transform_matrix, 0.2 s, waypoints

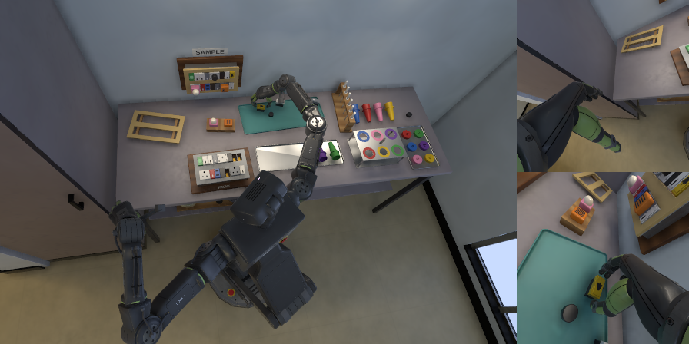R 563 -478 45, 0 0 -100, 71 70 0, 56, tips 15 11 124, 24 82 126, 6 82 126, -10 40 66, -22 39 60. L 303 356 305, 0 0 -100, -100 0 0, 96, tips 15 12 123, 21 -106 124, 4 -106 125, -13 -107 122, -28 -104 102. Base. Camera -131 301 1377, 26 -35 -90, -63 -77 11
right matrix: -0.701 0.713 0.002 0.563 0.713 0.701 -0.003 -0.478 -0.004 0.000 -1.000 0.045; gripper: 0.056; thumb: 0.015 0.011 0.124; index: 0.024 0.082 0.126; middle: 0.006 0.082 0.126; ring: -0.010 0.040 0.066; little: -0.022 0.039 0.060
left matrix: 0.000 -1.000 -0.001 0.303 -1.000 0.000 0.000 0.356 0.000 0.001 -1.000 0.305; gripper: 0.096; thumb: 0.015 0.012 0.123; index: 0.021 -0.106 0.124; middle: 0.004 -0.106 0.125; ring: -0.013 -0.107 0.122; little: -0.028 -0.104 0.102
base: 0.000 0.000 0.000

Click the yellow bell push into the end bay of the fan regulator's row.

right matrix: -0.701 0.713 0.002 0.562 0.713 0.701 -0.003 -0.477 -0.003 0.000 -1.000 0.044; middle: 0.007 0.082 0.126; little: -0.021 0.039 0.060
left matrix: 0.000 -1.000 -0.001 0.303 -1.000 0.000 -0.001 0.356 0.001 0.001 -1.000 0.305
